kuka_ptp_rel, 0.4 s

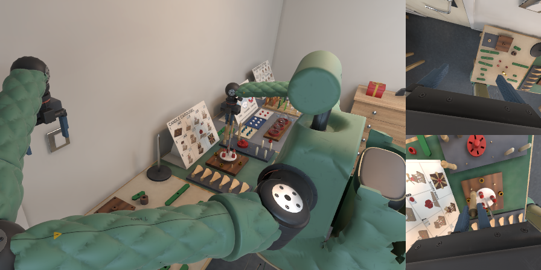R joints 65 88 -75 106 -94 80 -73, 614 -666 247, 0 0 -100, -100 -1 0, 18. L joints 110 59 -91 103 103 -103 45, 741 363 575, 0 0 -100, 0 -100 0, 110. Torso joints 770. Base. Camera -8 764 1051, 42 -75 -50, -85 -52 6

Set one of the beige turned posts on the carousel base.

R: PTP_REL {A1 5.65, A2 -0.96, A3 -10.46, A4 -1.08, A5 -1.17, A6 -4.66, A7 0.63}
R: GRIP(0.0)
